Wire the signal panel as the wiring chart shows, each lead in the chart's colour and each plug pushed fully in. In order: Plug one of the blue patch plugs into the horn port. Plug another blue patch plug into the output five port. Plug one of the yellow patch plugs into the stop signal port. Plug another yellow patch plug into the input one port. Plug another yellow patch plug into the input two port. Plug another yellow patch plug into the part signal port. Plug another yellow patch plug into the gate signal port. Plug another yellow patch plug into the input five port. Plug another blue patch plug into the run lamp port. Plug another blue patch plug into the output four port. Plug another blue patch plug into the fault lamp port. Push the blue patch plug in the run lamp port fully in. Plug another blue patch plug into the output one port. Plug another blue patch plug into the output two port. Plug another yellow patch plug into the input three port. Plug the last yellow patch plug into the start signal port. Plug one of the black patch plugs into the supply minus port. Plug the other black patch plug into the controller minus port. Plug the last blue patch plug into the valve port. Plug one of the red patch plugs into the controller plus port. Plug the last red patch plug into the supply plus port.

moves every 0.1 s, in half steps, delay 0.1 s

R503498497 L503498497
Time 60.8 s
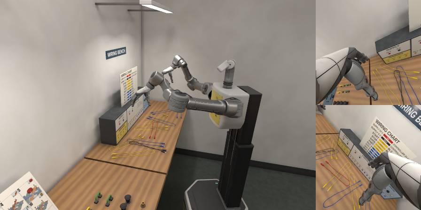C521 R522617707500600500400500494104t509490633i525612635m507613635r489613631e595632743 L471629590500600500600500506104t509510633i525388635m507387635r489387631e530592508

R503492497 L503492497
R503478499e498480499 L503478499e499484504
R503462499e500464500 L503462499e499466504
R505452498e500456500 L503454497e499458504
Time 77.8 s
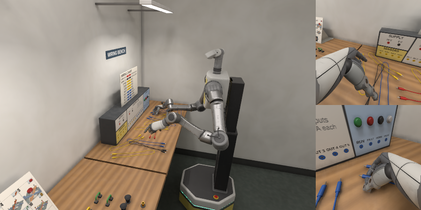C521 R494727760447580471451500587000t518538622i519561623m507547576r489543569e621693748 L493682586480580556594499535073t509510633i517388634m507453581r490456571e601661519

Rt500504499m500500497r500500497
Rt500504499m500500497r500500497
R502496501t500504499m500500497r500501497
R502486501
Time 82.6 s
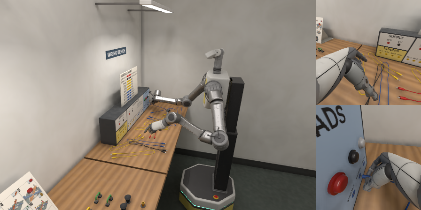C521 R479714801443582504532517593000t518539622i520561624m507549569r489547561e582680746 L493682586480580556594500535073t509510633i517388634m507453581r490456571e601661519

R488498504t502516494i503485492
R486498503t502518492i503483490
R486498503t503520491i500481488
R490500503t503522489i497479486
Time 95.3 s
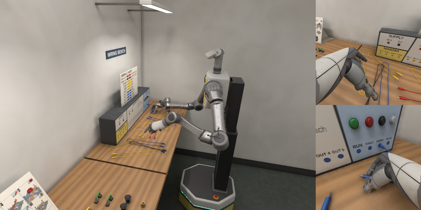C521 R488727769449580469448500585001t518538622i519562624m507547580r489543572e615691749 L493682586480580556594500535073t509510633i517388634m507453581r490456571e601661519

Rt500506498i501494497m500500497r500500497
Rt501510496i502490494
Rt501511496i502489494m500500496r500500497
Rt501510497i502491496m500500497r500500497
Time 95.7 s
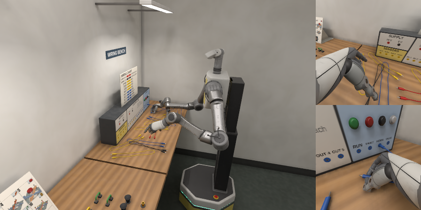C521 R488727769449580469448500585000t518539622i519561623m507547577r489543569e615691749 L493682586480580556594499535073t509510633i517388634m507453581r490456571e601661519

Rt500506498i501495498m500500497r500500497
Rt500505499m500500497r500500497
R502492501t500504499i500495498m500500497r500501497
R502478501t500505499m500500497r500501497
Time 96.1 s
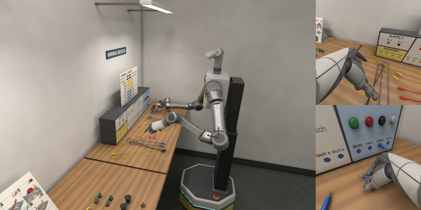C521 R488726769449580469448500585000t518539622i519561624m507547573r489544565e615691749 L493682586480580556594499535073t509510633i517388634m507453581r490456571e601661519

R502464501498504499500t500505498m500500497r500501497
R503454499498510499500t500505498m500501497r500501498e490496503
R501452492497524497500t500505498r500501498
R499454487493540495500t500506498m500501498r500501499
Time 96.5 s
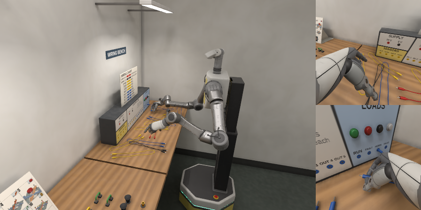C521 R488717769447580472456502590000t518538622i519562624m507548569r489545562e613692748 L493682586480580556594500535073t509510633i517388634m507453581r490456571e601661519

R495458479491552495500t500507498i501493497r500501499e447512429
R493464472489554494500t500508497i501492496e443502447
R490472464489554496500t501510497i502491496e441490465
R487482461491554497500t501511496i502490495e439484475
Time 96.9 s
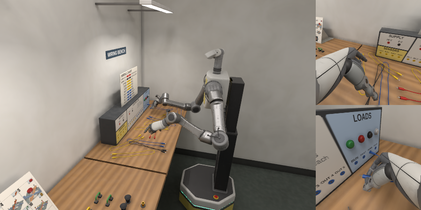C521 R486710764441580488494511599000t518539622i519561623m507548568r489546561e602692736 L493682586480580556594499535073t509510633i517388634m507453581r490456571e601661519

R482492463490554498500t501511496i502489495e430478480
R472498466490552498500t501511496e423470482
R459510478494536500500t501511496e427464501
R448522491t500511496e441464516
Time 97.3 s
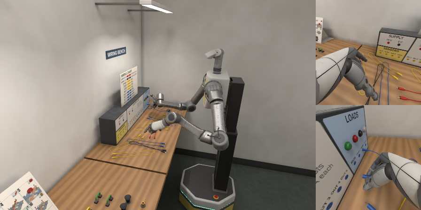C521 R479710757440580504529517594000t518539622i519561624m507548568r489546561e587687734 L493682586480580556594500535073t509510633i517388634m507453581r490456571e601661519

R456524505498502499500t500511496e455472511
R471516508t500511496e470480501
R485508505t500511496e481488499
R493502502500500500500t500511496
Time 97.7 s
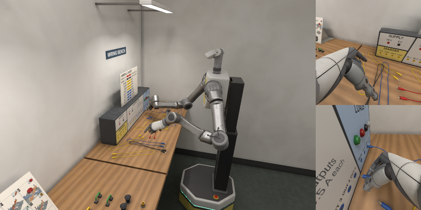C521 R471714758441580504530517594000t518539622i519561624m507548568r489546561e581682735 L493682586480580556594500535073t509510633i517388634m507453581r490456571e601661519

R499502502t500509497i502492496m500501499
Rt500505498i501495498
Rt500504498i501496498
Rt499505498m500500501
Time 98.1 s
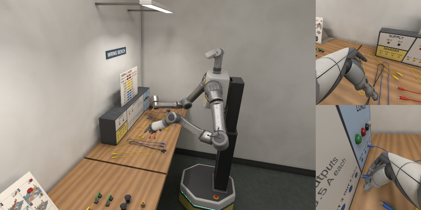C521 R471715758441580504530517594000t518539622i519561624m507549567r489546561e580682735 L493682586480580556594499535073t509510633i517388634m507453581r490456571e601661519

Rt500505498m500499501
R502498501t499505498
Rt499505498
R499498502498502499500t499505498
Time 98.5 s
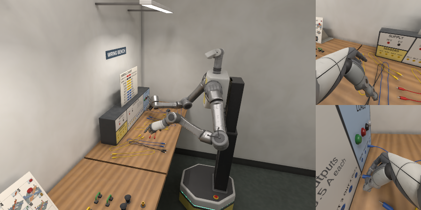C521 R471715758441580504531517594000t518539622i520561624m507548568r489546561e580682735 L493682586480580556594499535073t509510633i517388634m507453581r490456571e601661519

R495496502499504497500t499505498
R493496502499504497500t499505499
R493498502499502497500t499505499
R492500504t499505498
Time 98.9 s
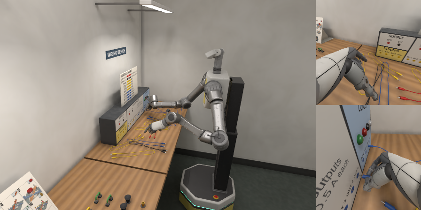C521 R469714759442582505533518593000t518539622i520561624m507548568r489546561e577680734 L493682586480580556594499535073t509510633i517388634m507453581r490456571e601661519

R492498504t499505498
R495496502t499505498
R499498502t499505498
Rt499505498
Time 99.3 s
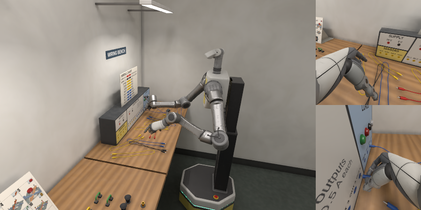C521 R468714759443582505533518593000t518539622i520562624m507548568r489546561e576679734 L493682586480580556594500535073t509510633i517388634m507453581r490456571e601661519

Rt499505498
Rt499505499
Rt499505499
Rt499505499
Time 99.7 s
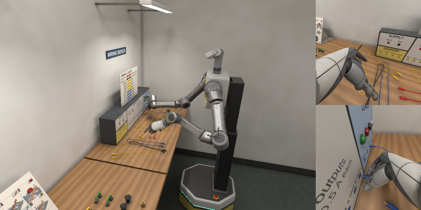C521 R468714759442582505533517593000t518539622i520562624m507548568r489546561e576679734 L493682586480580556594499535073t509510633i517388634m507453581r490456571e601661519

Rt499505498
Rt499505498
R501498503t500509497i501492496m500500501r500500501
R499498502t500512496i501489495
R499498502t500512495m500501500r499500500
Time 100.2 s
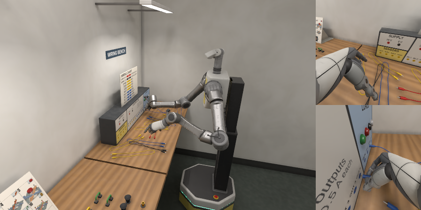C521 R468714759442582505533517593000t518539622i519561624m507548569r489546561e576679734 L493682586480580556594499535073t509510633i517388634m507453581r490456571e601661519

R497498501t500512495i502488494r500500499
R494498504t501514494i503486493m500500499
R492498505t501517493i504483491
R490498505t501520491i504481489
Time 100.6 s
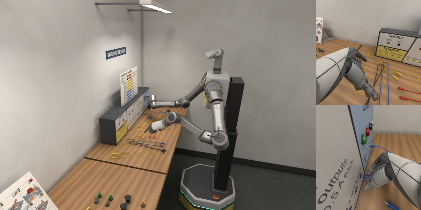C521 R467714759443582505533517593000t518539622i520561623m507549568r489546560e574678734 L493682586480580556594500535073t509510633i517388634m507453581r490456571e601661519

R487498506t502522490i505480488
R487498506t502525488i505478486
R488498504t502526487i505477485
R492498504t502526487
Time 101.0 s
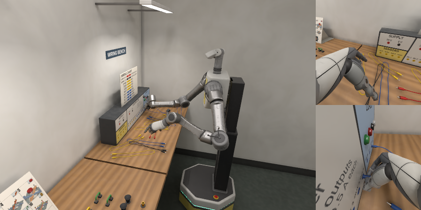C521 R465715760443582505533517593000t518539622i519560623m507548568r489546560e573677734 L493682586480580556594500535073t509510633i517388634m507453581r490456571e601661519

Rt502526488i505477486
Rt502526487
Rt502526487
Rt502526487
Rt502526487
Rt502526487
Rt502526487
Rt502526487
Rt502526487
Rt502526487i505478486
Rt501518493i503485492 L497502507499504502500t501496500i500507501
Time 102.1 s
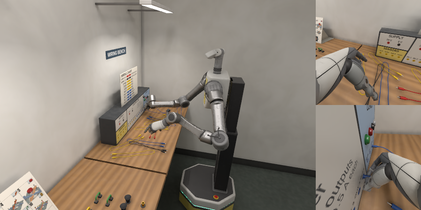C521 R465715760443582505533517593000t518539622i519560623m507548568r489546560e573677734 L493682586480580557594500535073t509510633i517388634m507453581r490456571e601661519

R497498503t500504499i501496499 L485510522499514502500t501492501i499510501
R499498502t500499500i500500501 L471520538500526500500t502490501i500512501
R500498500i500501500 L455528552500538500500t502490500i500510500
R502498501t500499500 L446534563500546500500t502490500i500510497
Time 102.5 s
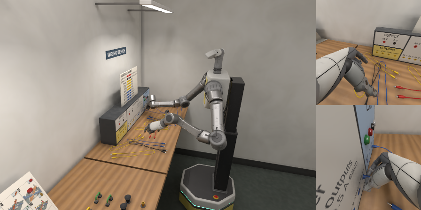C521 R465714760442582505533517593001t518538622i519561624m507548568r489546560e573677734 L489685592488580559598500521058t510501634i516400635m507453581r490456571e591658518

R504496500t500499500i500501499 L443536573500552500500t502490496i500510493
R508488501t499496500i499503499 L440538576502554501500t502490492i500510490
R514466503t499493500i499509499m500499504r500498504 L438540575502556501500t502490490i500510492
R526448503500498500500i499508500m500499506r500497507 L439546573499556502500t502490492i500509495
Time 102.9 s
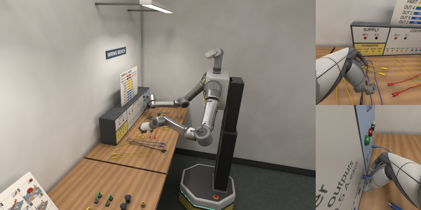C521 R466712760442582505533517593005t517535622i519564623m507548568r489546561e574678734 L476695608512580559598499481036t513487628i517415626m507453581r490456571e563649522

R553442494502492501500t499497500i499505501m500500506r500497507e539518534 L444558564499554502500t502490496i501510499e381502577
R580446487504482501500m499500507r500499506e568532547 L456566554499552502500t502492498i501506499e404532592
R600454488504466500500m499500506e594540550 L475566538499542502500i501505500e432538586
R614460498506458500500r500501503e614536560 L490558520499528502500t501497500i501504500e458530567
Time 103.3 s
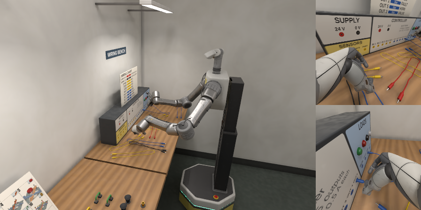C521 R478701758441581501523516596012t516531622i518571624m507547577r489543569e589685743 L466709620534579550583500444020t515475622i517425624m507453581r490456571e543652539

R618464516508454501500m500500502e625522572 L499542508499514502500t500496500
R616468533508454501500e632508581 L504526501i500502500
R614470543506454502500m500500501e639492586 L502512501t500499500i500501500
R613470546506452502500e645474586 Lt500496499i500505498m500500498r500500499
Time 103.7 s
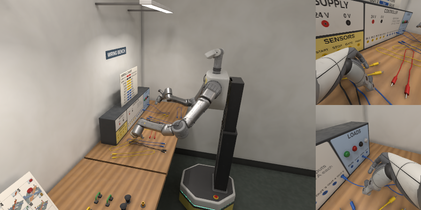C521 R506692763443581484485509599012t516531622i518571624m507547580r489544571e618687760 L466718622539580547577500436014t516471622i518429624m507453581r490456571e541656544

R613470546505452504500e652454585 Lt500498500i499500500m500500499r499500500
R613468546505454504500e658436580
R613466546506454507500e661410577 Li500498501m500500501r500500501
R606468542504456506500e654386573
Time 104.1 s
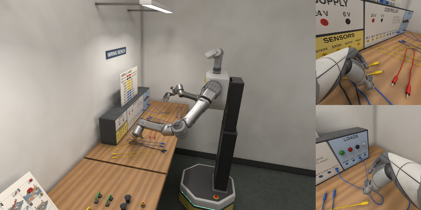C521 R528687771448581471456504590012t516531622i518571624m507547580r489544571e653673777 L465718622538580546577500436012t516470622i518429624m507453580r489456571e541656544

R586474532502464505500e622390552
R562482523503474503500e582416531
R530490511501486503500e539458515
R507496503e509488505 L501500498
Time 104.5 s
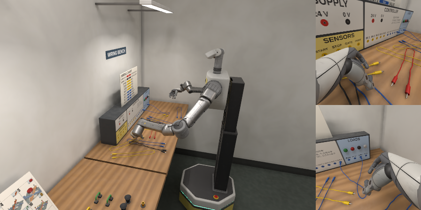C521 R544682777454580462436500577012t516531622i518571624m507547580r489544571e672656784 L466718622538580546577500436012t516470622i518429624m507453580r489456572e541656544

Re497498501
hold
hold
hold
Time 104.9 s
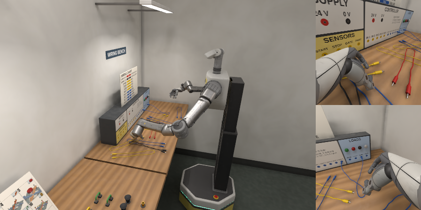C521 R544682777454580461435500576012t516531622i518571624m507547580r489544571e673655784 L465718622538580546577500436012t516470622i518429624m507453580r489456572e541656544

R503498499
R503498497 L502498501
hold
hold
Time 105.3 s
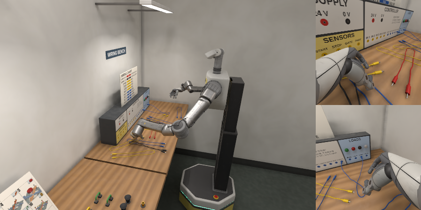C521 R545682777454580461435500576012t516531622i518571624m507547580r489544571e673656784 L466718622538580546577500436012t516470622i518429624m507453580r489456572e541656544

L510500512500502500500
L517506528500504500500
L522514538500506500500
R502498501 L521518540500506500500
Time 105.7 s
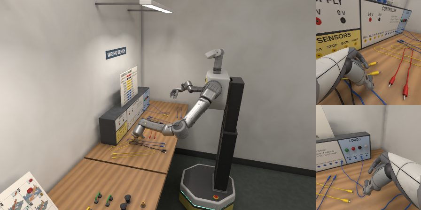C521 R545682777454580461435500576012t516531622i518571624m507547580r489544571e673656784 L469721628540580545575500433012t516470622i518429624m507453580r489456572e541658546

L515522527
L508524512
L506522502
L504518501
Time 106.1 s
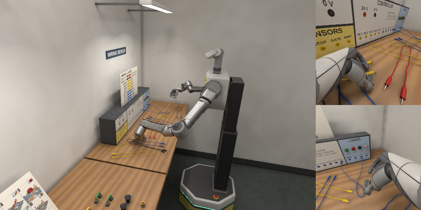C521 R545682777454580461435500576012t516531622i518571624m507547580r489544571e673655784 L471726631540580545574500433012t516470622i518429624m507453580r489456572e541661549

L503512499
L501504498
hold
hold
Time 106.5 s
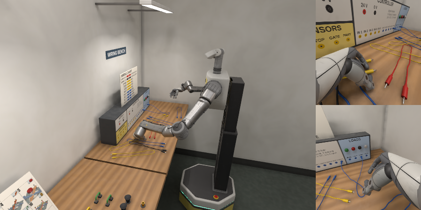C521 R545682777454580461435500576012t516531622i518571624m507547580r489544571e673655784 L471727631540580545574500433012t516469622i518429624m507453580r489456572e541661550

Li500501500
L501500498t501497501i500504500
Lt501496500i500505500
Li500505500
Lt501495500i501505500
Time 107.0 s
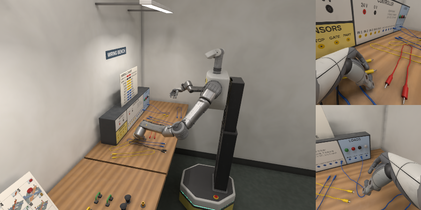C521 R545682777454580461435500576012t516531622i518571624m507547580r489544571e673655784 L471727631540580545574500433006t517466622i518434624m507453580r489456572e541661550

Li501505500
Lt501496500i501505500
L503498499t501496500i500502500
Lt500497499i500503498m500500499r500500499
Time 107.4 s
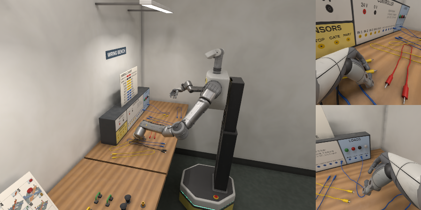C521 R545682777454580461435500576012t516531622i518571624m507547580r489544571e673655784 L471727631540580545574500433001t517463622i519438624m507453580r489456572e541661550

Lt500493498i501507496m500500497r500500497
Lt500495498i501506497m500500496
Lt500496499r500500497
Lm500500497r500500497
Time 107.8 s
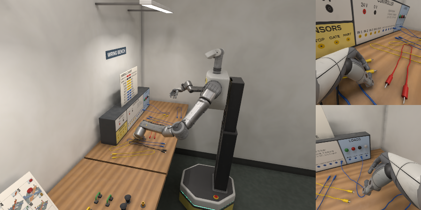C521 R545682777454580461435500576012t516531622i518571624m507547580r489544571e673655784 L471727631540580545574500433000t518462622i519439623m507453577r489456569e541661550

Lt500496499m500500497r500500497
Lm500500497r500500497
L503488499m500500497r500499497
L503474499
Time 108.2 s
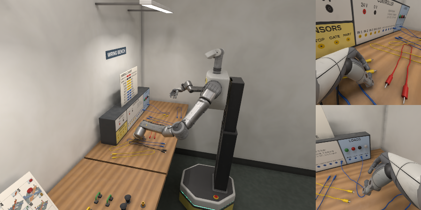C521 R545682777454580461435500576012t516531622i518571624m507547580r489544571e673655784 L471727631540580545574500433000t518462622i519439623m507453573r489456565e541661549

L501462498500494500500m500500497r500499497
L501454496500486500500
L502456494498468499500
L502462494497452497500t500495498m500499498r500499499
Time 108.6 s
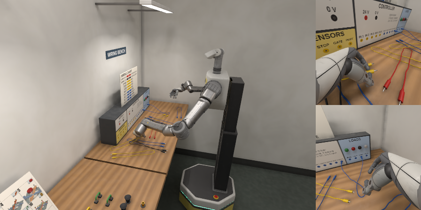C521 R545682777454580461435500576012t516531622i518571624m507547580r489544571e673655784 L470718631536580547580499440000t518462622i519439623m507453570r489455562e544657542

L500464494500444496500t500494498
L496466492500442496500t500493497i501507497m500499499r500499499
L491470490500440496500t500492497i501508496
L485474488499440497500t500491497i501509496
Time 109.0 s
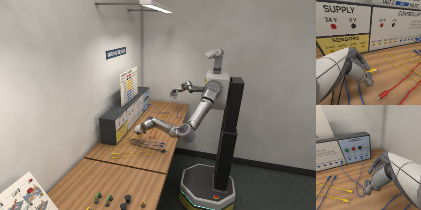C521 R545682777454580461435500576012t516531622i518571624m507547580r489544571e673655784 L469711629518580557597495477000t518462622i519439623m507452568r489454561e555664539

L482482485499440497500t501490497i502510495m500499499
L478488483500440496500t500490497i502511495
L477492483501440496500t500490496
L475496482500440496500t501489496
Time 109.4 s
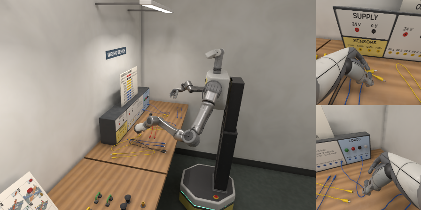C521 R545682777454580461435500576012t516531622i518571624m507547580r489544571e673655784 L463706626493580560597492522000t518461622i519439623m507451567r489454561e563678550

L475500482500440496500t500489496
L476502485501440496500t500489497
L476504485502440494500t500489497
L473506486500440494500t500489496e481520585
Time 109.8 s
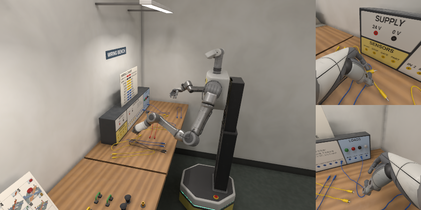C521 R545682777454580461435500576012t516531622i518571624m507547580r489544571e673655784 L456706622471580553578488561000t518461622i519439624m507451567r489454561e564687568

L472506490500440496500t500490496e473512584
L472508490501440496500t500490496e470506587
L472510494503438497500t500490496e463498589
L469510497503440497500t500490496
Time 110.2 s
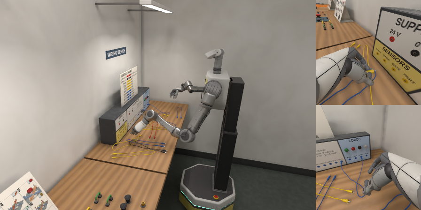C521 R545682777454580461435500576012t516531622i518571624m507547580r489544571e673655784 L449707619453580538543484589000t518461622i519439624m507451567r489454561e558688585

L458518499501460496500t500490496
L444526501499484497500t500490496
L451526501t500490496
L467520503t500490496
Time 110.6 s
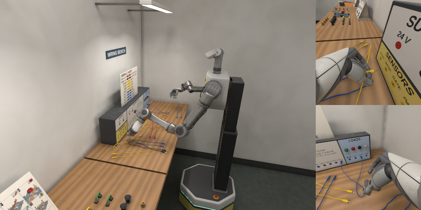C521 R545682777454580461435500576012t516531622i518571624m507547580r489544571e673655784 L438712619446580526521482596000t518461622i519439624m507451567r489454561e548684595

L484512503t500490496
L495504502t500490496
L500502500t500493497i502508496
Lt499496499i501505498
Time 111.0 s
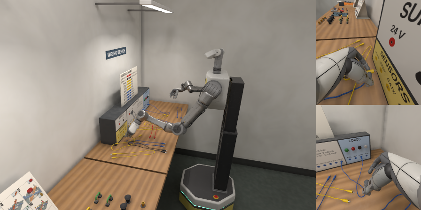C521 R545682777454580461435500576012t516531622i518571624m507547580r489544571e673655784 L435714620446580526521483596000t518461622i519439624m507451567r489454561e547683597

L501500498t499496499m500500501
Lt499496499
Lt500495499
Lt500495499i501505498
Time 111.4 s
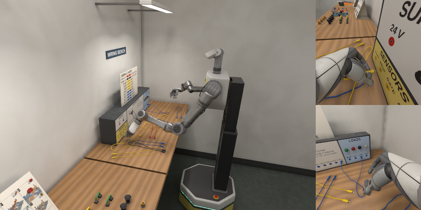C521 R545682777454580461435500576012t516531622i518571624m507547580r489544571e673655784 L434714620446580526521483596001t518462622i519439624m507451568r489454561e547683597

Lt500495498
Lt500495498
Lt499495498
L500500496t499495498
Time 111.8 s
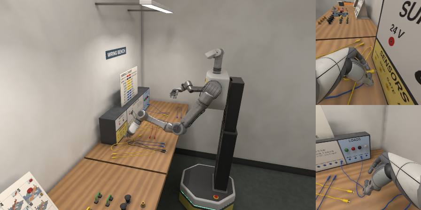C521 R545682777454580461435500576012t516531622i518571624m507547580r489544571e673655784 L434714620447580526521483596001t518462622i519439624m507451568r489454561e547683597

Lt499495498
Lt499495498
Lt499495499
Lt499495499
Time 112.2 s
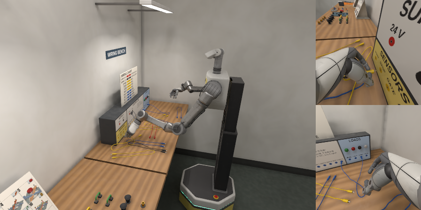C521 R545682777454580461435500576012t516531622i518571624m507547580r489544571e673655784 L434714620447580526521483596001t518462622i519439624m507451568r489454561e546683597

L501498498t499495498
L496498500499498497500t499495498
L490498503500498496500t499495498
L490498503500498496500t499495498
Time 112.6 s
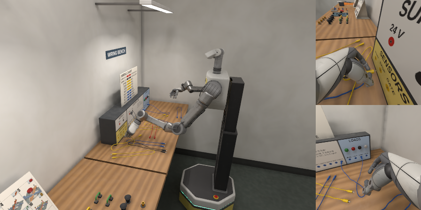C521 R545682777454580461435500576012t516531622i518571624m507547580r489544571e673655784 L433714620448581525520483597001t518462622i519439624m507451568r489454561e545682598

L491498501t499495498
L492498499t499495498
L494498500t499495499
L496496499t499495499
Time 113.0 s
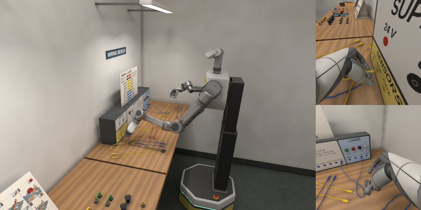C521 R545682777454580461435500576012t516531622i518571624m507547580r489544571e673655784 L431715621449582525519483597001t518462622i519439624m507451568r489454561e543680599

Lt499495498
L501498498t499495498
Lt499495498
Lt499495498
